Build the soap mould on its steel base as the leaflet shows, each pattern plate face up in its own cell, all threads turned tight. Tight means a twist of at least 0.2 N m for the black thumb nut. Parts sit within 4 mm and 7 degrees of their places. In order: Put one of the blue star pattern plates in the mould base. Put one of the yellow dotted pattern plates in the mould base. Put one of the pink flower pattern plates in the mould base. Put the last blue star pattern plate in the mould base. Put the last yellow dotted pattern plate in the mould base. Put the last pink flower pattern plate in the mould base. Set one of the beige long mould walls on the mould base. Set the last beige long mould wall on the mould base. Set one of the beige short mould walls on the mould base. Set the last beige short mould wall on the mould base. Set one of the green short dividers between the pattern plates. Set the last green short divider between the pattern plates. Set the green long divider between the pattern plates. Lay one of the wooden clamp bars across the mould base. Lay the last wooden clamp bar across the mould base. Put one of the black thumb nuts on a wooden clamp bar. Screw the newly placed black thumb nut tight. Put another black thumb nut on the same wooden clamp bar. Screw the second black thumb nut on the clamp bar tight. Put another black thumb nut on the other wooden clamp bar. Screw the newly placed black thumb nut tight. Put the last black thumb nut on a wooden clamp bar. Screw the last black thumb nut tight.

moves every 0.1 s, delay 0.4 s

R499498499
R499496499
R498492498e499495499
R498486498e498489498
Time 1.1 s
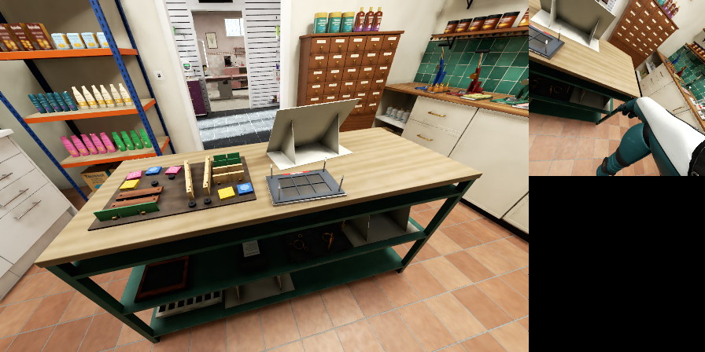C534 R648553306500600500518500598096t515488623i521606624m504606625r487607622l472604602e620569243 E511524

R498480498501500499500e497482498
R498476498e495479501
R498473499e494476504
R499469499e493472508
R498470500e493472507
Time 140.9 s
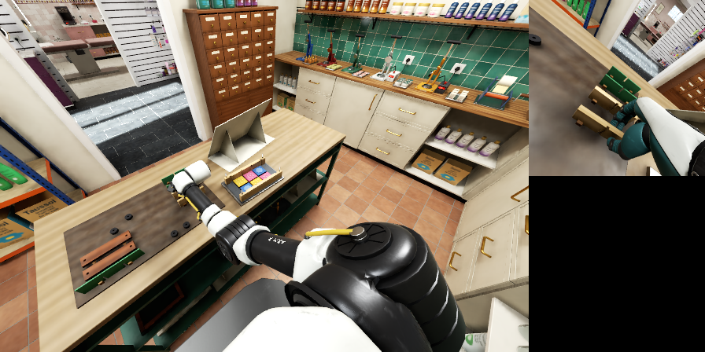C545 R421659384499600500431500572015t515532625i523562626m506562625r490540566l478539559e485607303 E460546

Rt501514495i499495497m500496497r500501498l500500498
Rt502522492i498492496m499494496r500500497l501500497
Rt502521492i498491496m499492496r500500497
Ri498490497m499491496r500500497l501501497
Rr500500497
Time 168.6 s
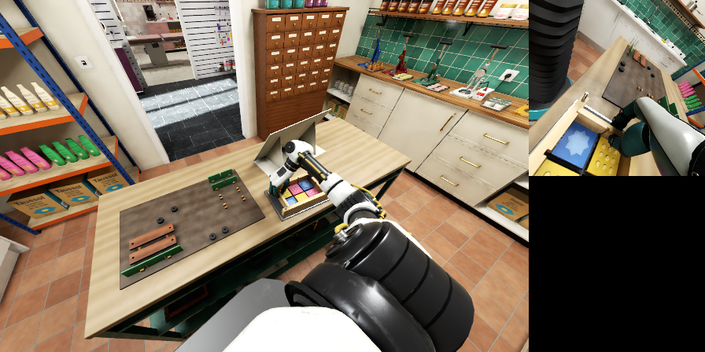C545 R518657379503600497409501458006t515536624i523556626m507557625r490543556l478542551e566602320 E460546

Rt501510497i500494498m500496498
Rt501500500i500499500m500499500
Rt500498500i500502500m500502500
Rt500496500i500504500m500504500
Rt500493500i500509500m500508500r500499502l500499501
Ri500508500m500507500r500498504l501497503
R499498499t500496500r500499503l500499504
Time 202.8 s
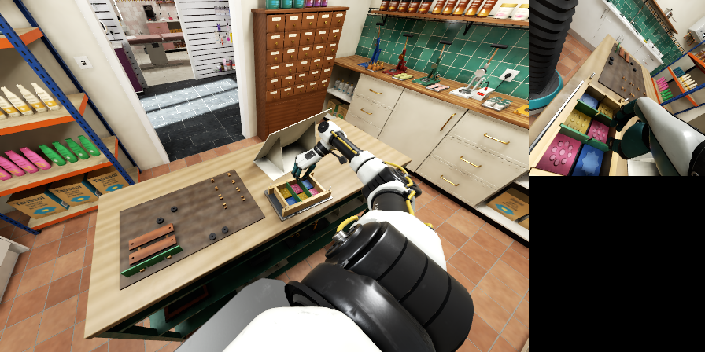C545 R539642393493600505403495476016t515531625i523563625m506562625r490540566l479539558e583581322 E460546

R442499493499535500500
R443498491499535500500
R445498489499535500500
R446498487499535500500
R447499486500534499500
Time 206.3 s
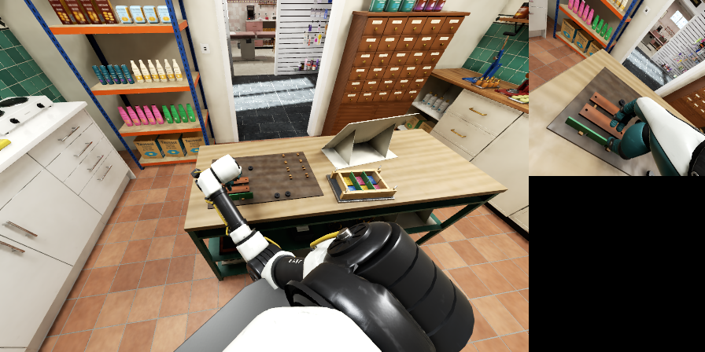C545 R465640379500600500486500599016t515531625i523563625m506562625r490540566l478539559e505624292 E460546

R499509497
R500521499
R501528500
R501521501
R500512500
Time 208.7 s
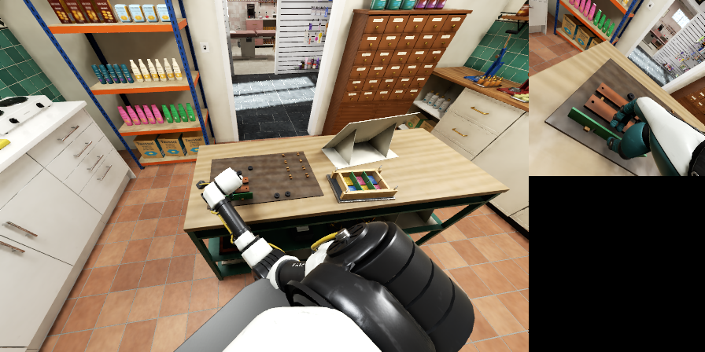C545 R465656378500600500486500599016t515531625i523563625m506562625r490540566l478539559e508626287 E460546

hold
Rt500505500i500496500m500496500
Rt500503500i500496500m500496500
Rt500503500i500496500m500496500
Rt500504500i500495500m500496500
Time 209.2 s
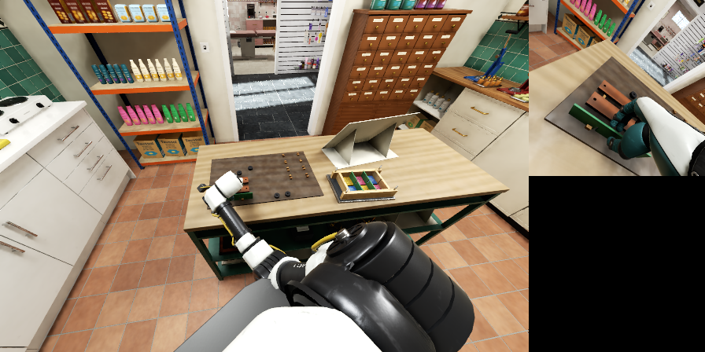C545 R465659379501600501485499599014t515532625i523562625m506561625r490540566l478539559e509627287 E460546

Ri500495500m500496500
Rt499500500i500498500m501500500
Rt500505498i499498499m500498499r500500499
Rt501511496i499497498m500497498r500500497l501501498
Rt501514495i499495498m499495497
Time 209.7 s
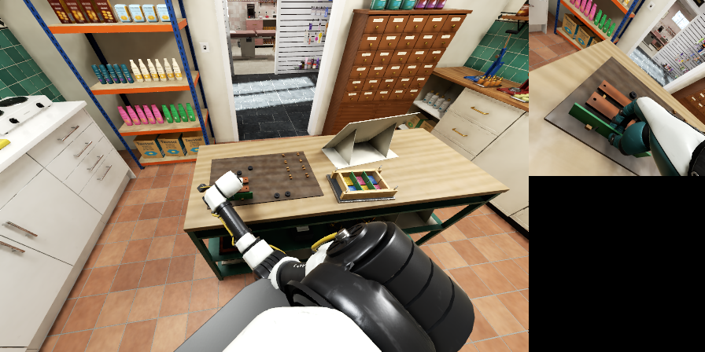C545 R465659379501600501485499599002t515538625i524555626m506555625r490540566l478539559e509627287 E460546

Ri499495498r500500497l501501497
Ri499494498m499494497r500500497
Rl500500498
Rr500500497l500500498
hold
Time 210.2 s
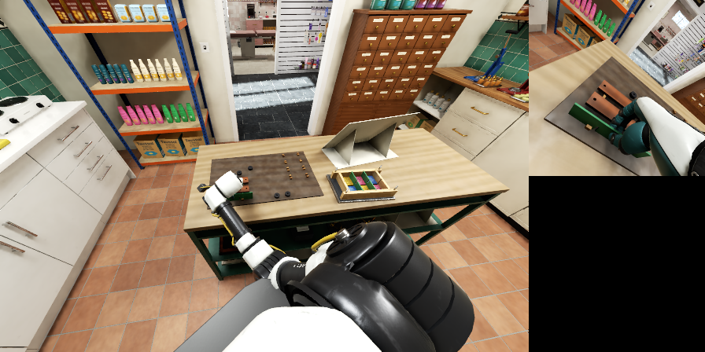C545 R465659379501600501485499599000t515540624i524555625m506555625r490540564l479540558e509627287 E460546

Rr500501497l500501498
hold
R500493499r500501498l500501498
R500484499
R499470499r500501498l500501498
R499457498
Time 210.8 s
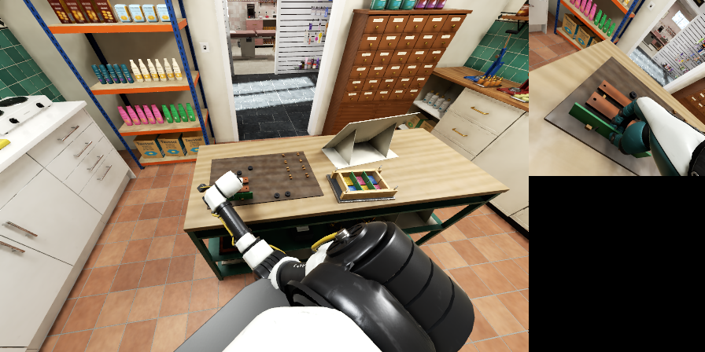C545 R465659379501600501485499599000t515540624i524554625m506554625r490541559l478541553e509627287 E460546

R505451502
R514451508500498500500
R529463517499495500500
R545479526499492500500
R556493532500491500500
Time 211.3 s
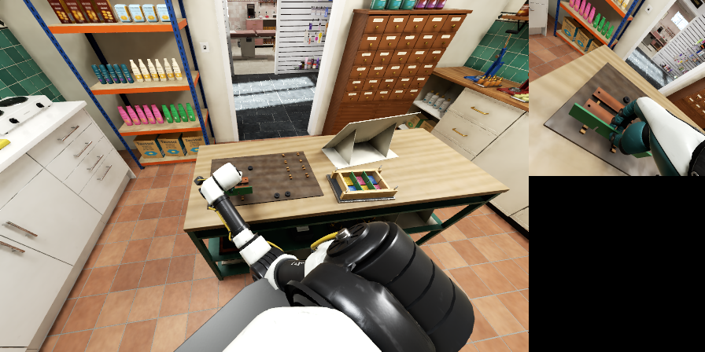C545 R465647378500600501485499599000t515540624i524554625m506554625r490542556l478542551e507625288 E460546

R558498534500490500500
R558497534500490500500
R557497533500490500500
R553497531500491500500
R549497529501492500500t502512496i498493497r499501500
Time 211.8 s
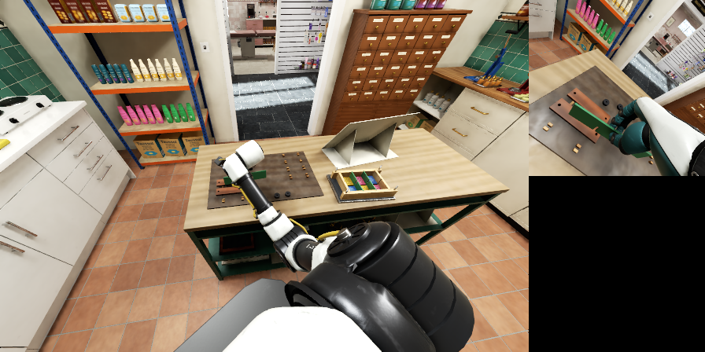C545 R483635390500600500475500597000t515540624i524554625m506554625r490542556l478542551e523623303 E460546

R540498523501494501500
R529498517500496501500
R517498509500497500500
R507497504
hold
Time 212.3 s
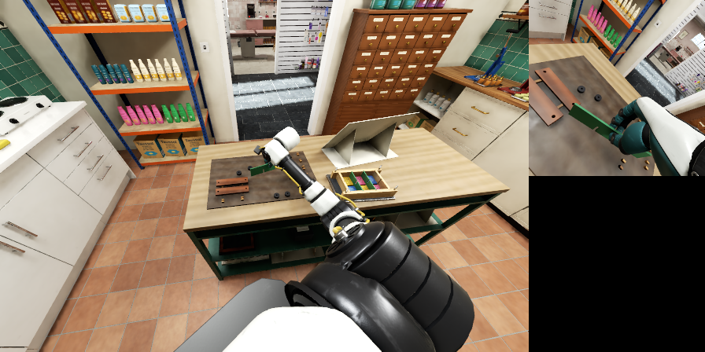C545 R509635406501600500460500592000t515540624i523554625m506554625r490543556l478542551e556610317 E460546

hold
hold
hold
hold
R499499499
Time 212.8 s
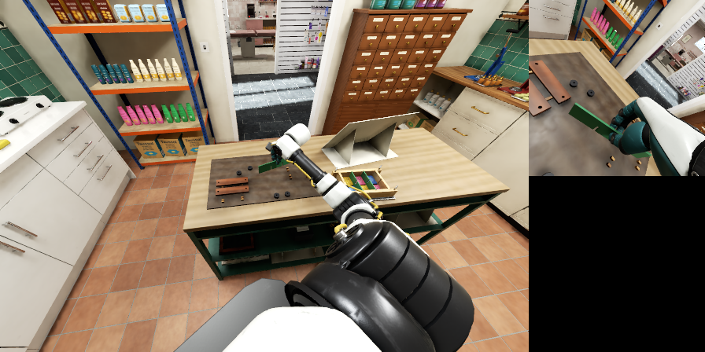C545 R516635410501600500457500590000t515540624i523554625m506554625r490543556l478542551e564604319 E460546

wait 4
B499496496
B496490487
B493482478
R503499499 B491476469
B489470462
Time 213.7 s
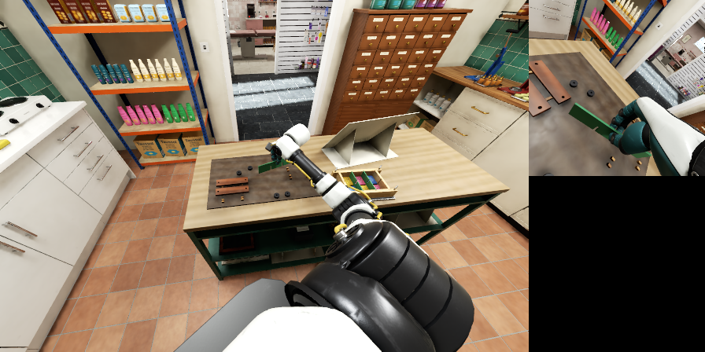C545 R516635410501600500457500590000t515540624i523554625m506554625r490543556l478542551e564604319 E460546

B486465455
B484462451
B484462450
B484461450
B485462451
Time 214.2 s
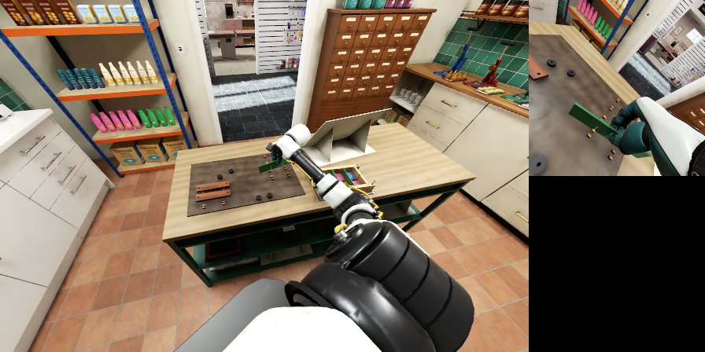C545 R517635410501600500457500590000t515540624i523554625m506554625r490543556l478542551e562604320 E460546

B486465454
B488469460
B490474467
B492480475
B495488484
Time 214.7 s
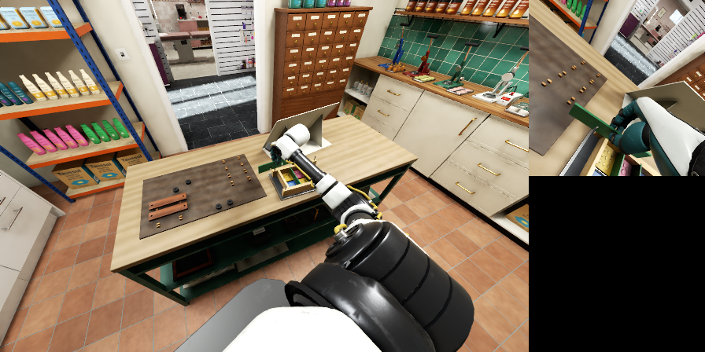C545 R515635410500600500457500590000t515540624i523554625m506554625r490543556l478542551e563604319 E460546

hold
hold
hold
hold
hold
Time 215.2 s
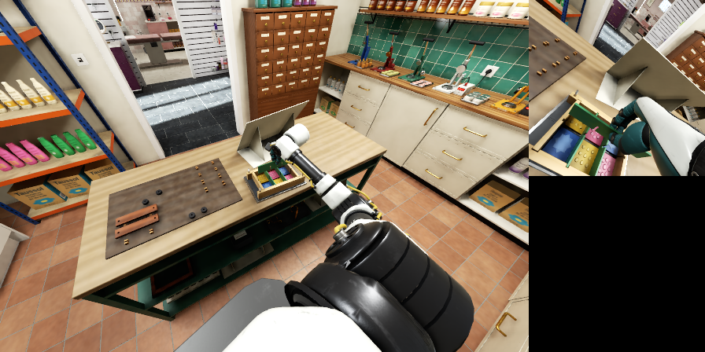C545 R514635409500600500457500590000t515540624i523554625m506554625r490543556l478542551e562604319 E460546

hold
hold
hold
hold
hold
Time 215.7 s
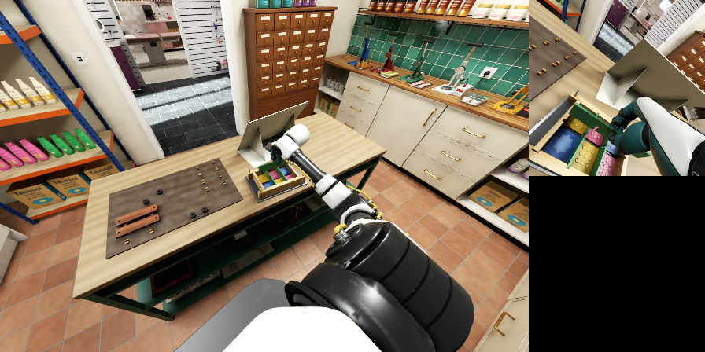C545 R516635410501600500457500590000t515540624i523554625m506554625r490543556l478542551e564604319 E460546

hold
R500509497502500501500
R500520496503500501500
R499525495504500501500
R499519496504499501500
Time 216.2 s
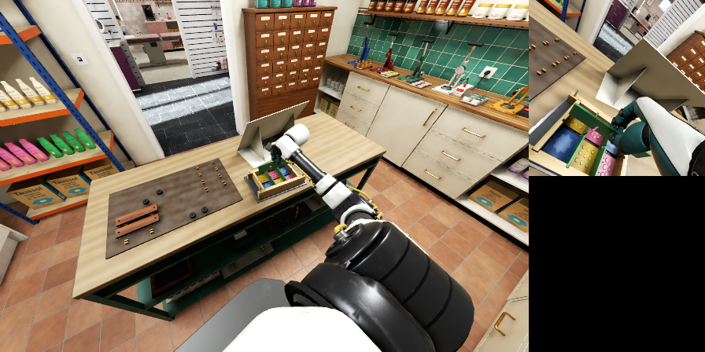C545 R516635410501600500457500590000t515540624i523554625m506554625r490543556l478542551e564604319 E460546

R499511497t501512496m500495498
hold
R499499499
hold
hold
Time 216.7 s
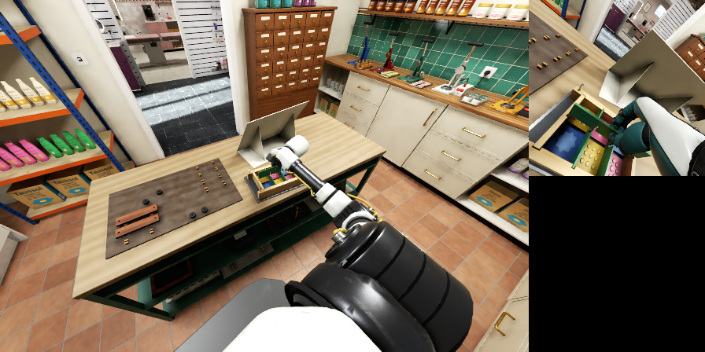C545 R515644409499600505456495590000t515540624i523554625m506554625r490543556l478542551e565608315 E460546

hold
R500499499500501500500
R500501499
R500503499
R500503499
R499503499
R499503499
R499503499
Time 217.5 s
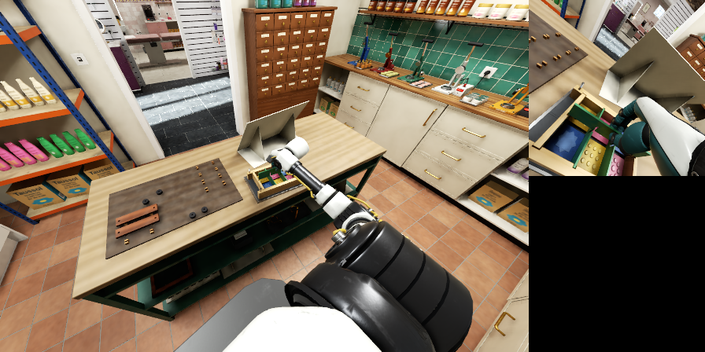C545 R515645409499600506457494590000t515540624i523554625m506554625r490543556l478542551e565608314 E460546

R500501499
R500500499
hold
hold
hold
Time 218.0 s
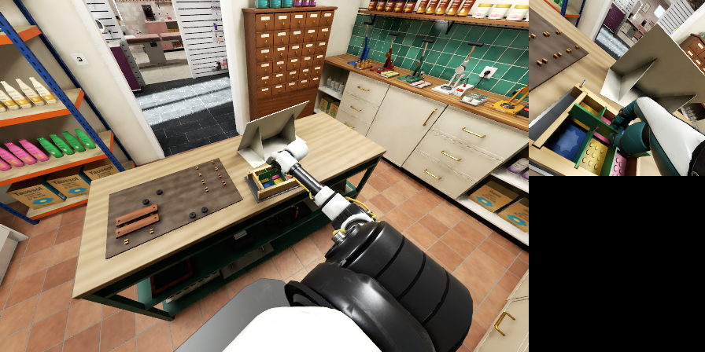C545 R515647409499600506457494590000t515540624i523554625m506554625r490543556l478542551e564609314 E460546

R499499499
R499501499
R499503499
R500504499
R500504499
R500504498
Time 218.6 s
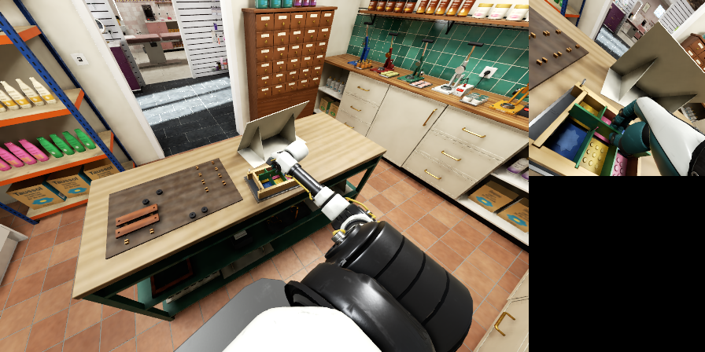C545 R515648409499600506457494590000t515540624i523554625m506554625r490543556l478542551e564609313 E460546

R499504498
R499504499
R499504499
R500503499
R500504499
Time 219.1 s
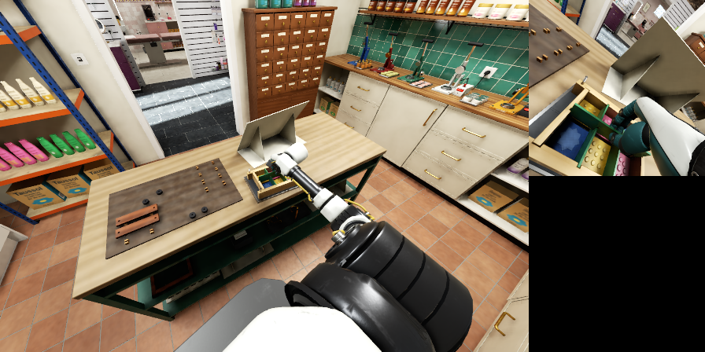C545 R516651409499600506457494590000t515540624i523554625m506554625r490543556l478542551e563610313 E460546

R500504499
R499504499
R499504499
R499504499
R499504499
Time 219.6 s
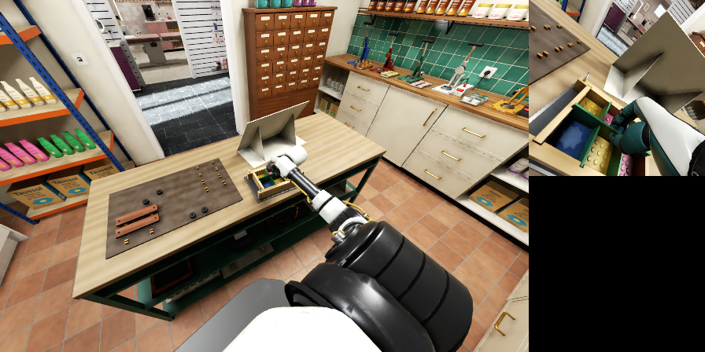C545 R516654409499600506457495590000t515540624i523554625m506554625r490543556l478542551e562611312 E460546

hold
R500500499
hold
hold
hold
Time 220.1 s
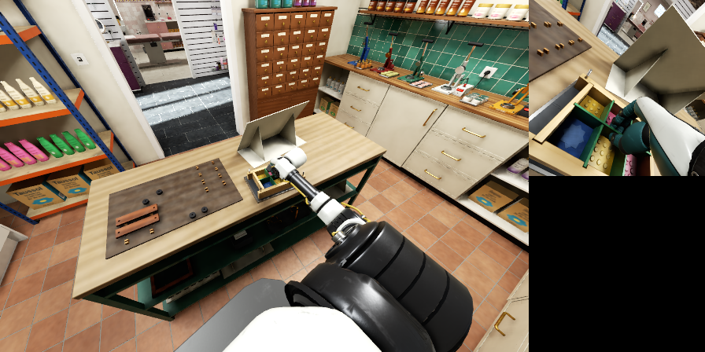C545 R515657409499600506457494590000t515540624i523554625m506554625r490543556l478542551e560613312 E460546

hold
R500499499
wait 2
Rt501506498i500497499m500497499
Rt500499500i500499500m500499500
Rt500498500i500502500m500502500
Rt500496500i500504500m500504500
Rt500493500i500508500m500508500r500499502l500499501
Rr500500504l501498505
Rt500496500i500504500m500504500r500499503l500499503
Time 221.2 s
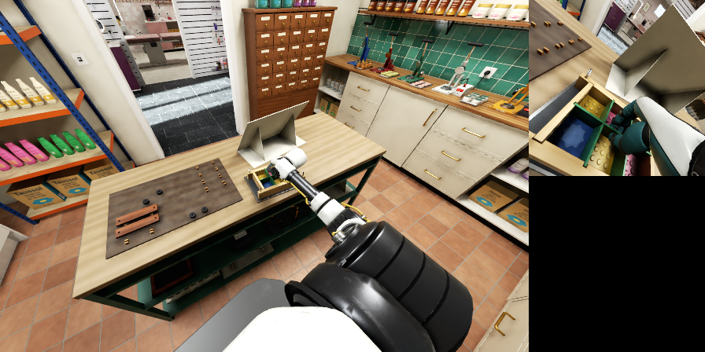C545 R516657409499600506457494590001t515539624i524554625m506555625r490543556l478542551e561613312 E460546

Rr500498506l501499505
R499491499l501499504
R500479499r500499505
R495466498500501500500r500500502l500500502
R486459497500502500500r500500502
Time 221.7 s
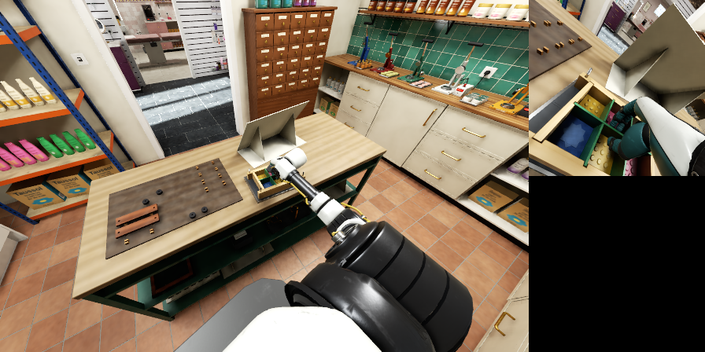C545 R516657409499600506457495590016t515531624i523562625m506563625r490542559l478540554e561613311 E460546

R469464497500505500500t500488500i500512500m500512500l500500501
R451479496499507500500t500485500i500515500m500514500
R437493494498509500500t500488500i500512500
R433498494497510499500
R434499494498510499500
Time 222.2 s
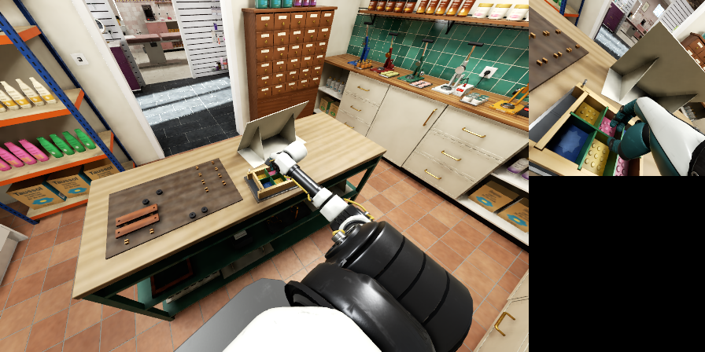C545 R513646409499600506458494591016t515531624i524562625m506563625r490540565l478539559e562610314 E460546

R435498494498510499500
R439498493498509500500
R446497494499508500500
R456498495499507500500
R468498496500505500500
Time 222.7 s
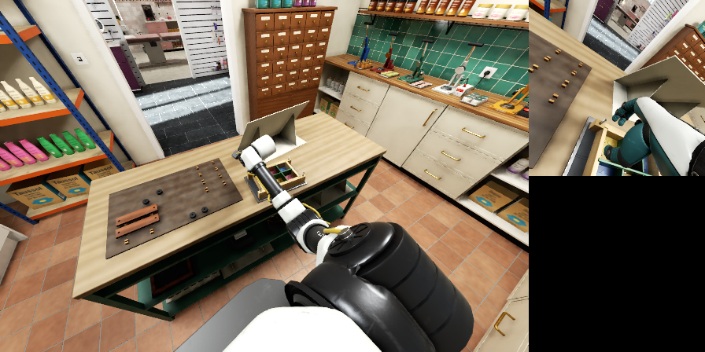C545 R486641406500600503472497596045t515517624i524577625m506577625r490540566l478539559e528617314 E460546

R480498497500503500500
hold
hold
hold
hold
